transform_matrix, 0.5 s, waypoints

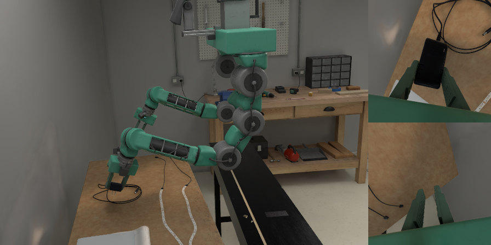R 490 -266 1046, 50 0 -87, 86 -9 50, 22. L 559 233 983, 42 -16 -89, -88 -29 -37, 48. Base. Camera 330 1610 1633, -5 -96 -28, -100 7 -6
right matrix: 0.081 0.863 0.499 0.490 0.996 -0.093 -0.001 -0.266 0.046 0.497 -0.867 1.046; gripper: 0.022
left matrix: 0.197 -0.884 0.425 0.559 -0.944 -0.288 -0.163 0.233 0.267 -0.369 -0.890 0.983; gripper: 0.048
base: 0.000 0.000 0.000

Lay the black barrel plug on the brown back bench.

right matrix: 0.082 0.862 0.499 0.490 0.996 -0.093 -0.002 -0.266 0.045 0.497 -0.866 1.046
left matrix: 0.520 -0.770 0.369 0.504 -0.768 -0.611 -0.192 0.223 0.373 -0.184 -0.909 0.939; gripper: 0.039
